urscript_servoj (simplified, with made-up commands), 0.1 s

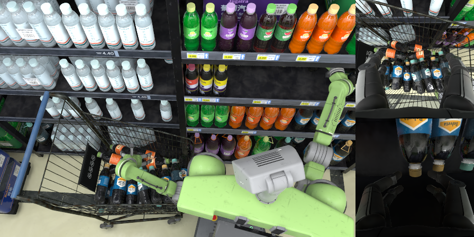R joints 8 33 49 36 50 -40 -114, 871 -219 1274, 97 23 -1, -23 97 0, 54, tips 18 -35 147, 18 36 147, -18 35 147, -18 -35 147. L joints 91 2 17 113 106 -159 101, 208 585 953, 53 16 -83, 20 -98 -6, 126, tips 18 74 147, 18 -74 147, -18 -74 147, -18 74 147. Torso joints 712. Base. Camera -257 151 2432, 44 17 -88, 27 -96 -5
right: servoj([0.1438, 0.5724, 0.8510, 0.6252, 0.8798, -0.6955, -1.9963])
right: rq_move(145)
right: set_thumb([0.018, -0.035, 0.147])
right: set_index([0.018, 0.036, 0.147])
right: set_middle([-0.018, 0.035, 0.147])
right: set_ring([-0.018, -0.035, 0.147])
left: servoj([1.5892, 0.0389, 0.3042, 1.9670, 1.8516, -2.7737, 1.7582])
left: rq_move(0)
left: set_thumb([0.018, 0.074, 0.147])
left: set_index([0.018, -0.074, 0.147])
left: set_middle([-0.018, -0.074, 0.147])
left: set_ring([-0.018, 0.074, 0.147])
set_torso([0.712])
set_base([0.000, 0.000, 0.0000])

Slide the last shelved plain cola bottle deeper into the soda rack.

right: servoj([0.1372, 0.6067, 0.8244, 0.6058, 0.8768, -0.6811, -2.0051])
right: rq_move(155)
right: set_thumb([0.018, -0.031, 0.147])
right: set_index([0.018, 0.033, 0.147])
right: set_middle([-0.018, 0.032, 0.147])
right: set_ring([-0.018, -0.032, 0.147])
left: servoj([1.5886, 0.0395, 0.3033, 1.9670, 1.8503, -2.7727, 1.7575])
set_base([0.000, 0.000, 0.0001])
